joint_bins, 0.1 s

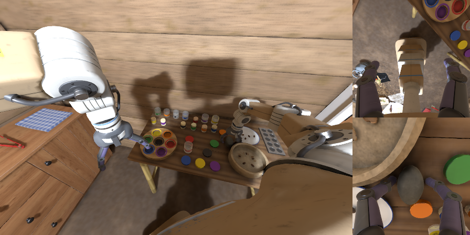R joints 38 62 -51 49 -68 -10 22, 304 -602 16, 0 0 -100, 71 71 0, 58, tips 0 -38 146, 0 37 146. L joints 119 -14 -103 78 -76 32 -88, 347 -16 321, 0 0 -100, 0 -100 0, 126, tips 0 75 146, 0 -74 147. Torso joints 600. Base. Head -32 42. Camera 87 -48 677, 63 -39 -67, -53 -85 0

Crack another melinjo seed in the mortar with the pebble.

128 132 130 135 124 127 132 121 128 128 128 128 128 128 128 128 128 128 128 128 128 255 128 128 128 128 128 128 128 128 128 128 128 128
